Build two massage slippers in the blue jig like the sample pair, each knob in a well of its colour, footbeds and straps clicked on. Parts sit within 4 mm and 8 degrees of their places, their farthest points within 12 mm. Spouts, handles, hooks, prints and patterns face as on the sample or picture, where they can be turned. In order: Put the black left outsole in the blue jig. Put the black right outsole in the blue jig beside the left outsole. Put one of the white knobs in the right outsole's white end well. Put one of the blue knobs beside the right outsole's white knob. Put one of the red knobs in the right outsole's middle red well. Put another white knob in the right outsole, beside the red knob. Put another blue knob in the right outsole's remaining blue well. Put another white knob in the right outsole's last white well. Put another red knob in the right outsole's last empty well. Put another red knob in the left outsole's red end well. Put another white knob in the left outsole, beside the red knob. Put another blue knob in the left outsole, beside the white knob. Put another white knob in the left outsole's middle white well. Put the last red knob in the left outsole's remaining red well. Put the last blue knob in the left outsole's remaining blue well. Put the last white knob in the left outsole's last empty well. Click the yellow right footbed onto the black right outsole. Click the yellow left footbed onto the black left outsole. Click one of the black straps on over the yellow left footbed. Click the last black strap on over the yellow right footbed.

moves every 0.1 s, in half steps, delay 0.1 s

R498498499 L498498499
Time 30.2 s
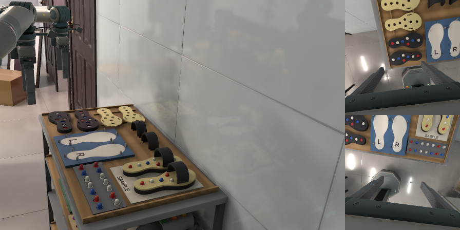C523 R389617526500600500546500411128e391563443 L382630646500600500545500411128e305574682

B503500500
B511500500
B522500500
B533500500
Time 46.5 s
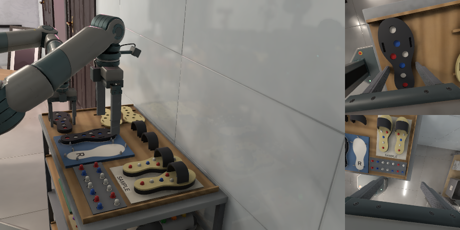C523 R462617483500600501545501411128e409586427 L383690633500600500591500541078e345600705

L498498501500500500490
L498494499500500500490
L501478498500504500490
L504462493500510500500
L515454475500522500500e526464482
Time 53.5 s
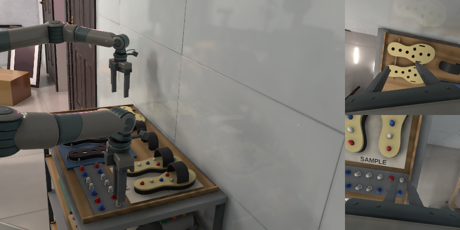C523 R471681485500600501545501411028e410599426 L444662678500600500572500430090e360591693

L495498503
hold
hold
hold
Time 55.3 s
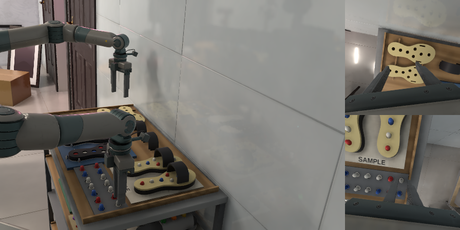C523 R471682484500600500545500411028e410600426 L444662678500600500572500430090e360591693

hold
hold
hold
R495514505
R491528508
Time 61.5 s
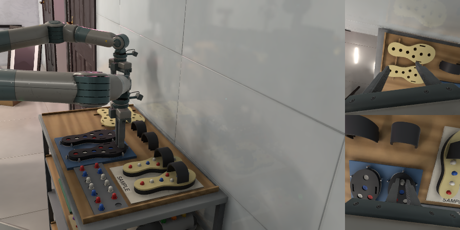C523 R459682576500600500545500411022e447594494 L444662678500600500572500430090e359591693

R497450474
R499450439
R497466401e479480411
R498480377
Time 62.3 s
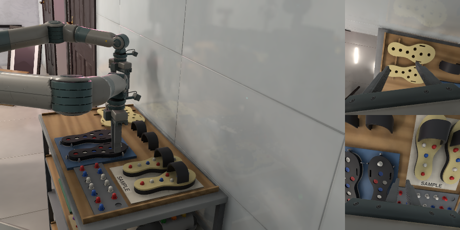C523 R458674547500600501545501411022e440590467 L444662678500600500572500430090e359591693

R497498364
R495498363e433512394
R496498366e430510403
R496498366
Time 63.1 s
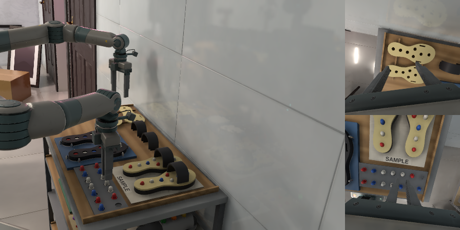C523 R458674499500600501545501411022e414597429 L444662678500600500572500430090e360591693

R495530386
R496556418
R497568453
R498562479
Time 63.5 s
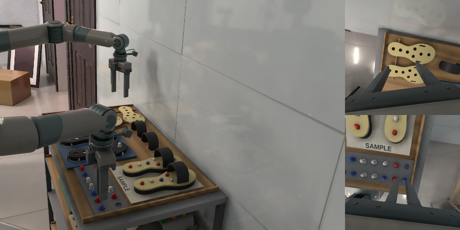C523 R458683480500600501545501411022e400602418 L444662678500600500572500430090e360591693

R500542494
R498520499
hold
hold
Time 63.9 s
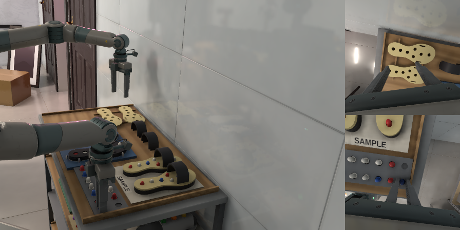C523 R458688479500600500545500411022e400603418 L444662678500600500572500430090e360591693

hold
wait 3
R499496504
hold
hold
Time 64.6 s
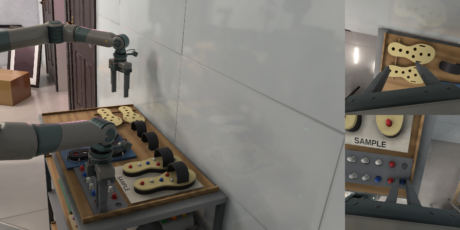C523 R458688479500600500545500411022e400602418 L444662678500600500572500430090e360591693

hold
hold
R498496499500500500478
hold
hold
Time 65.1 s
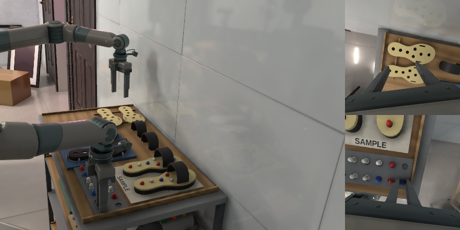C523 R458688479500600500545500411016e400602418 L444662678500600500572500430090e360591693

R498498501
R496486505
R496464513
R495450540
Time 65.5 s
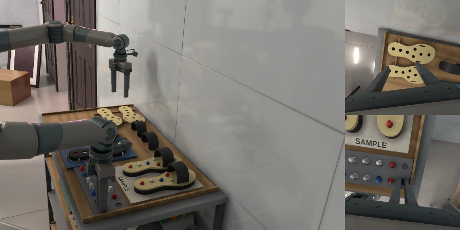C523 R458687479500600500545500411012e400602418 L444662678500600500572500430090e360591693

R491452576
R487464611e570474555
R486478629e584468570
R486488637e590468580
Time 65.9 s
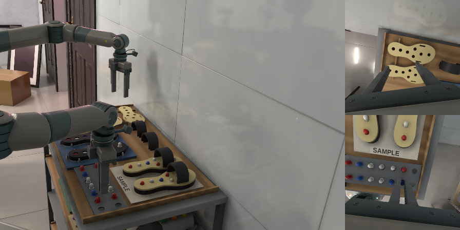C523 R457679496500600500545500411012e410599426 L444662678500600500572500430090e360591693

R486492637e589478588
R484494637e587482595
R484494637e584482601
R484496637e580484608
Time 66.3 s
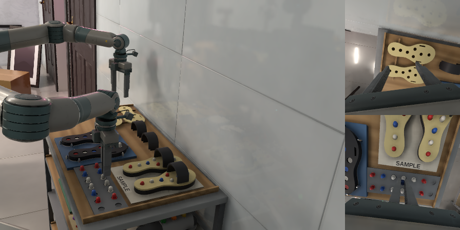C523 R455679520500600500545500411012e425595442 L444662678500600500572500430090e360591693

R486494637e576482619
R486494637e571490624
R485492639e564492626
R484494639e557494630
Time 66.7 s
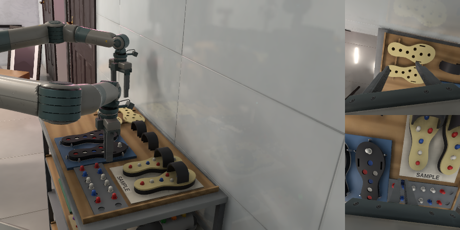C523 R453678544500600499545500411012e438592463 L444662678500600500572500430090e360590693

R486498637e548494630
R487504625
R489516603
R491524570
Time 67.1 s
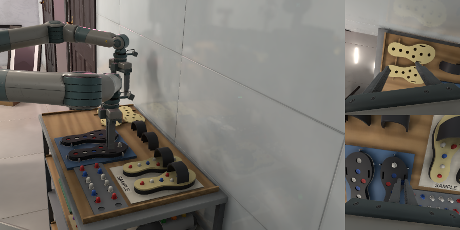C523 R451679567500600500545500411012e445591484 L444662678500600500572500430090e360591693

R494524536
R497518512
hold
hold
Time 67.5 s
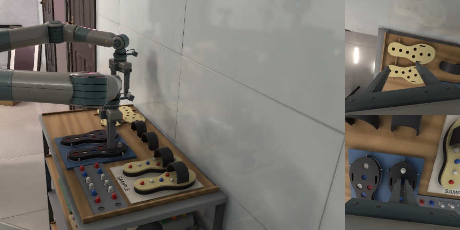C523 R450683571500600500545500411012e446594488 L444662678500600500572500430090e359590693

R498498499
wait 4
R496498499
hold
hold
hold
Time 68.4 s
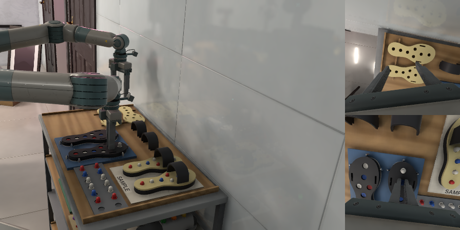C523 R450683571500600500545500411012e446594488 L444662678500600500572500430090e359591693

R499498498500500500516
hold
hold
hold
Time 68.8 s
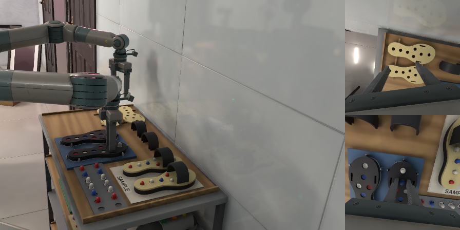C523 R450683571500600500545500411028e446594488 L444662678500600500572500430090e360591693

R498488499
R498466499
R502452480
R508450448
R514462413e477482419
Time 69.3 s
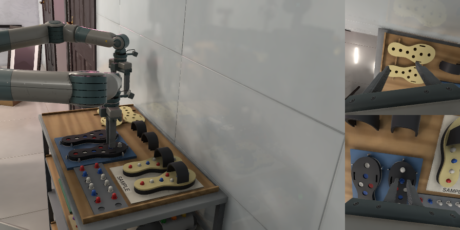C523 R450679570500600500545500411028e446592487 L444662678500600500572500430090e360590693

R519476389e470490402
R522490379e464500398
R523496376
R523498376
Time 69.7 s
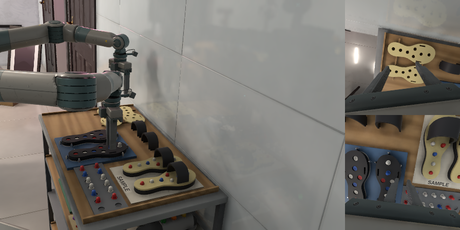C523 R454674551500600501545501411028e439590465 L444662678500600500572500430090e359590693

R523498376
R523498376
R523498376
R523498376498500499500e442510419
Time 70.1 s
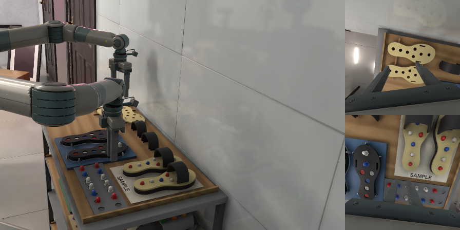C523 R459674528500600501545501411028e429593446 L444662678500600500572500430090e360591693

R523498376
R522504377
R522514379
R516534399
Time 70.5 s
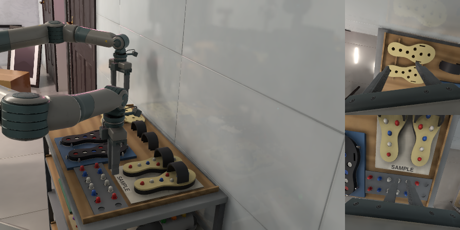C523 R463674509500600501545501411028e420595435 L444662678500600500572500430090e360591693

R511558430
R504566464
R500560485
R499538496
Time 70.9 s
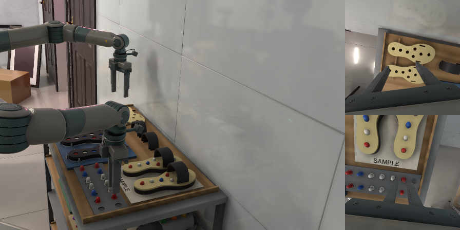C523 R465684495499600500545500411028e414600429 L444662678500600500572500430090e360591693

R498518499
hold
hold
hold
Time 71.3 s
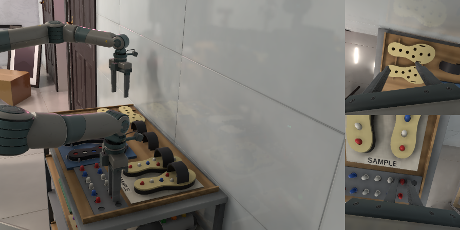C523 R466688494500600500545500411028e414600429 L444662678500600500572500430090e360591693

hold
hold
hold
R499496504
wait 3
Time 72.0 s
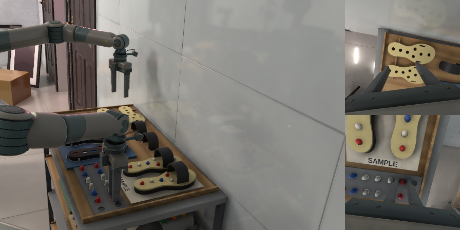C523 R466688495500600500545500411028e414600429 L444662678500600500572500430090e360591693

hold
R498498499500500500472
hold
hold
hold
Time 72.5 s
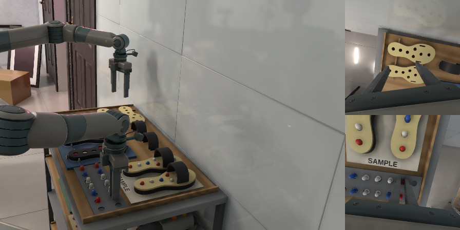C523 R466688494500600500545500411012e414600429 L444662678500600500572500430090e360591693

R496484501
R495462503
R490444520e506480508
R483438547
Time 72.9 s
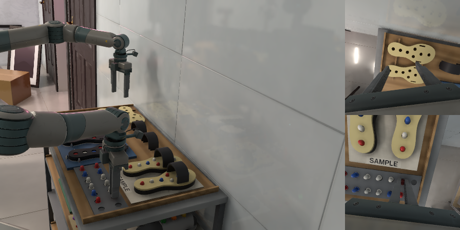C523 R465683495500600500545500411012e413599429 L444662678500600500572500430090e360591693

R471448579
R462466604
R458484617
R457494623
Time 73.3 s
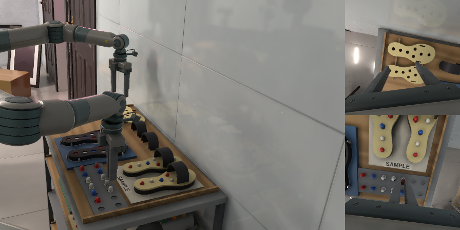C523 R460677511500600499545499411012e421595437 L444662678500600500572500430090e360591693

R455498622e567482588
R455498622
R455496622
R455498622
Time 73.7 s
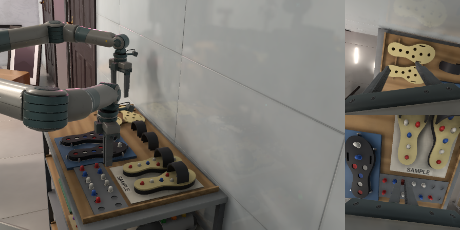C523 R454677530500600499545499411012e429593448 L444662678500600500572500430090e360591693

R455498622e556490610
R455498622e552488617
R457498623
R457502623
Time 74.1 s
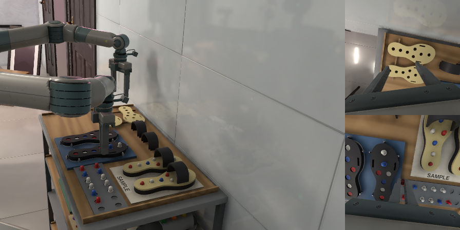C523 R445677554500600500545500411012e441590471 L444662678500600500572500430090e360591693

R461512607
R470524583
R479530552
R489528526
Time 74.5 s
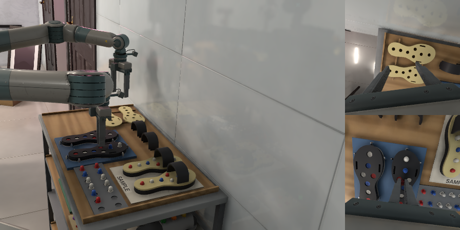C523 R440680570500600500545500411012e446592488 L444662678500600500572500430090e360591693

R496518507
hold
hold
R498500499
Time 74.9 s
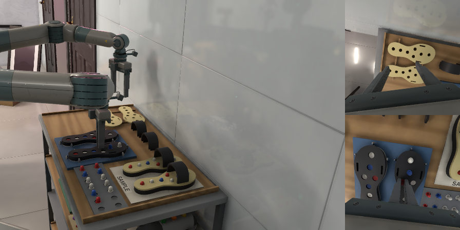C523 R439683571500600500545500411012e447594489 L444662678500600500572500430090e360590693

hold
hold
R498498499500500500516
hold
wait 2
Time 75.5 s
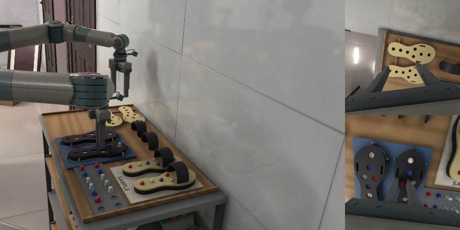C523 R440683571500600500545500411028e447594489 L444662678500600500572500430090e360591693

R498488499e499488502
R499468498
R505458476
R514460444
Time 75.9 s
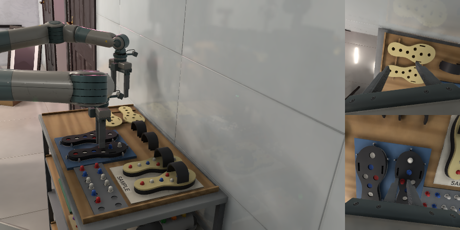C523 R440680571500600500545500411028e446592489 L444662678500600500572500430090e360591693

R524474409
R530486388
R532494378e461506387
R533496376e455506387
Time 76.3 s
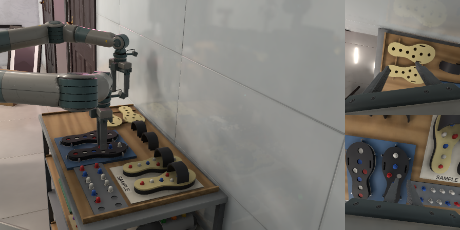C523 R444676556500600501545501411028e442591474 L444662678500600500572500430090e359591693

R533498376e450506392
R534500374e445512399
R533502376e441516400
R533508376e442518413
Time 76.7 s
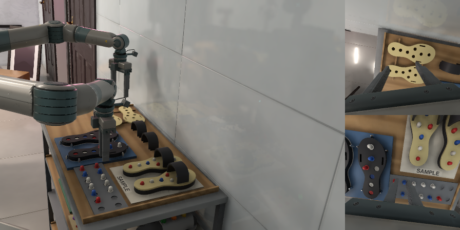C523 R451676534500600501545501411028e433592454 L444662678500600500572500430090e360591693

R527524391
R520546416
R513558448
R507554475
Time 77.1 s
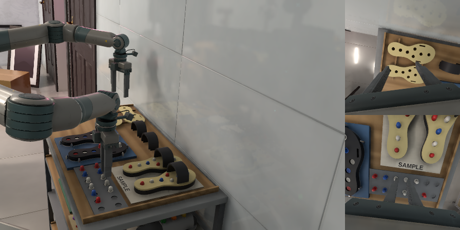C523 R455681516500600501545501411028e423595439 L444662678500600500572500430090e360591693

R500538492
hold
R498504501
hold
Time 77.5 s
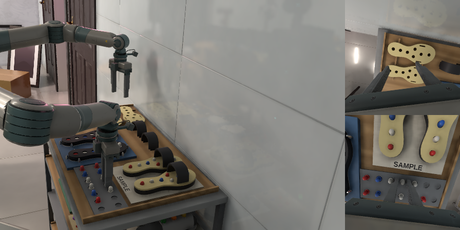C523 R456688514500600500545500411028e422598438 L444662678500600500572500430090e360591693

hold
hold
R498498501500500500472
hold
hold
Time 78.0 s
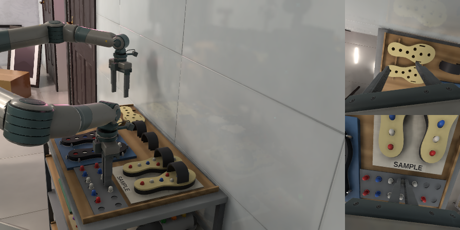C523 R456688514500600500545500411012e422598438 L444662678500600500572500430090e360591693

hold
R498484501
R497460503
R492442523
R483438553
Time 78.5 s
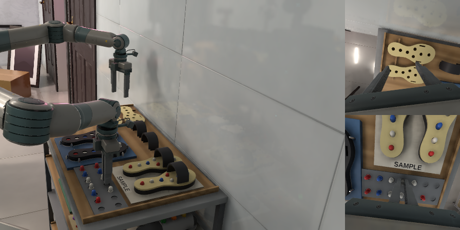C523 R456683515500600500545500411012e422597438 L444662678500600500572500430090e360591693

R475450589e548470564
R470468614e564470591
R468484626
R465494631
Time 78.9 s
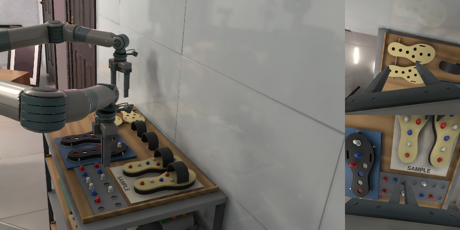C523 R452677532500600500545500411012e432592451 L444662678500600500572500430090e360591693

R465498631500500500500
R465502631
R469510618e547498619
R473524594e535506597
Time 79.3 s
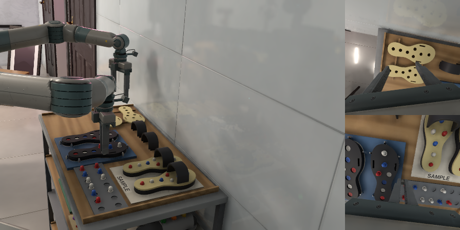C523 R446677555500600499545499411012e442591472 L444662678500600500572500430090e360591693

R482530563
R489530530
R495520511
hold
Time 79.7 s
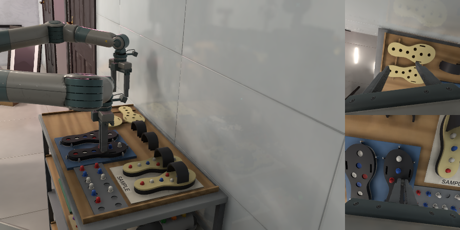C523 R444682563500600499545500411012e445593481 L444662678500600500572500430090e360590693

hold
hold
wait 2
R499500498
hold
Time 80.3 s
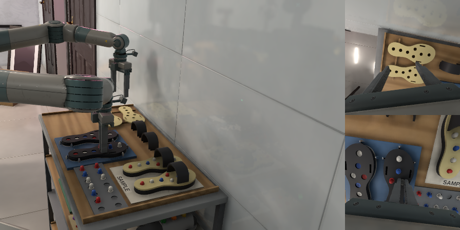C523 R444683563500600500545500411012e445593481 L444662678500600500572500430090e360591693

hold
R499500498500500500516
hold
hold
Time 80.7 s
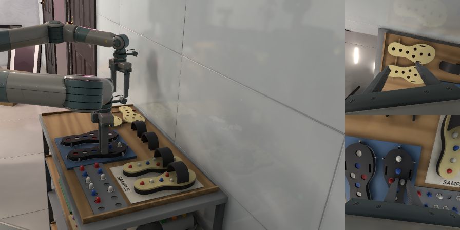C523 R444683563500600500545500411027e445594480 L444662678500600500572500430090e360591693

hold
R496488499
R497468497
R499458475
R503466438
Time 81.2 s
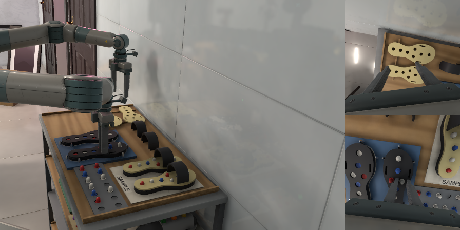C523 R444681562500600500545500411028e444593480 L444662678500600500572500430090e360591693

R503482401e466492407
R505494379
R506502371
R507504367
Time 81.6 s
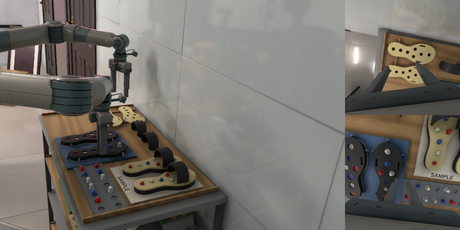C523 R445677548500600500545500411028e439591465 L444662678500600500572500430090e360591693

R505506366
R505506366
R504506368
R506508369
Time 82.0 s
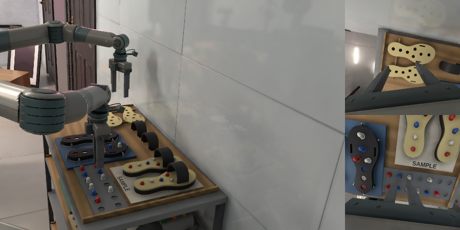C523 R447679522500600500545500411028e422596438 L444662678500600500572500430090e360591693

R506516377
R504530389
R502540420
R500542456
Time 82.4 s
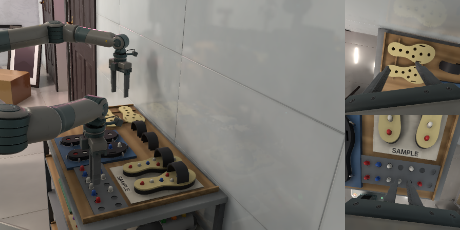C523 R448683501499600500545501411028e409600425 L444662678500600500572500430090e360591693

R500534485499500498500
Re507498504
hold
hold
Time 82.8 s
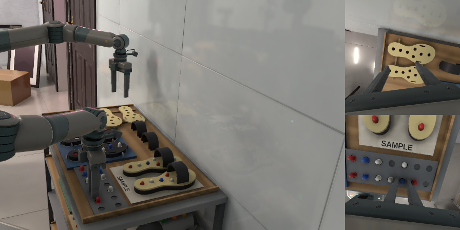C523 R448688497500600500545500411028e408601424 L444662678500600500572500430090e360590693

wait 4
R498496501
hold
hold
hold
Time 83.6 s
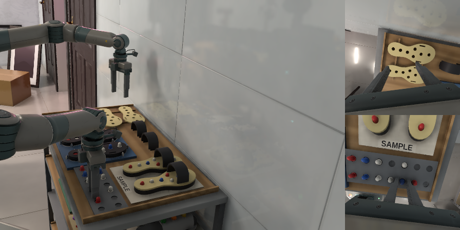C523 R448688497500600500545500411028e408601424 L444662678500600500572500430090e360590693

R498498501500500500472
hold
hold
hold
R497486503
